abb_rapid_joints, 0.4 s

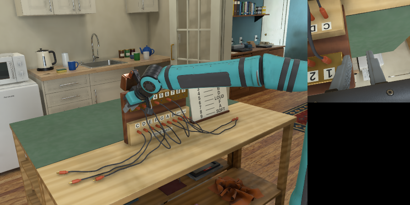R joints 36 -7 105 -24 39 33, 572 -447 206, 41 -62 -67, 83 56 -1, 27. Base. Camera 610 638 568, -13 -95 -30, -99 14 -4
MoveAbsJ [36.3,-7.2,104.8,-24.0,38.8,32.5], vmax, fine, tool0;
g_MoveTo 26.6;
Set_base [0.0,0.0,0.0];

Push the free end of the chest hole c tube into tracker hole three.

MoveAbsJ [31.2,-1.4,104.3,2.8,29.2,-3.7], vmax, fine, tool0;
Set_base [0.1,0.0,0.0];
